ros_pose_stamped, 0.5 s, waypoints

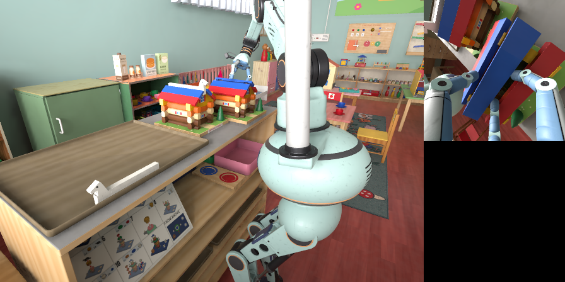R 383 -343 997, 0 61 -79, 0 -79 -61, 66, tips 0 -40 146, 36 21 146, -36 22 147. Base. Camera -225 759 1197, 52 -76 -40, -82 -57 1
pose: {position: {x: 0.3830, y: -0.3425, z: 0.9972}, orientation: {x: -0.946, y: -0.001, z: 0.000, w: 0.325}}
gripper: {position: 0.0664}
thumb: {thumb_x: 0.0000, thumb_y: -0.0400, thumb_z: 0.1464}
index: {index_x: 0.0356, index_y: 0.0208, index_z: 0.1464}
middle: {middle_x: -0.0363, middle_y: 0.0217, middle_z: 0.1467}
base: {forward: 0.0000, left: 0.0000, turn_left: 0.000}

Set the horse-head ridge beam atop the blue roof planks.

pose: {position: {x: 0.3822, y: -0.3536, z: 1.0148}, orientation: {x: -0.946, y: -0.001, z: 0.000, w: 0.324}}
gripper: {position: 0.0654}
thumb: {thumb_x: 0.0000, thumb_y: -0.0406, thumb_z: 0.1465}
index: {index_x: 0.0345, index_y: 0.0197, index_z: 0.1463}
middle: {middle_x: -0.0364, middle_y: 0.0207, middle_z: 0.1467}
